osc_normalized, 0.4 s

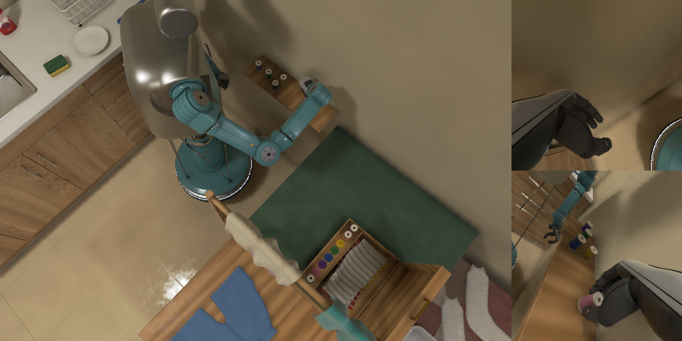R 500 -119 935, 16 11 -98, -11 99 9, 20, tips 16 28 124, 21 64 125, 4 63 126. L 163 293 512, -26 -21 -94, -72 -60 34, 30, tips 15 -24 124, 21 -69 125, 4 -69 125. Base. Camera 161 -876 2226, 4 35 -94, 97 -25 -6

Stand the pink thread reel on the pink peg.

[-0.015, -0.081, 0.103, -0.002, -0.001, -0.218, 0.88, 0.000, 0.000, 0.000, 0.000, 0.000, 0.000, 0.000, 0.000, 0.000, 0.000, 0.000, 0.000, 0.000, 0.000, 0.000, 0.38, 0.000, 0.000, 0.000, 0.000, 0.000, 0.000, 0.000, 0.000, 0.000, 0.000, 0.000, 0.000]
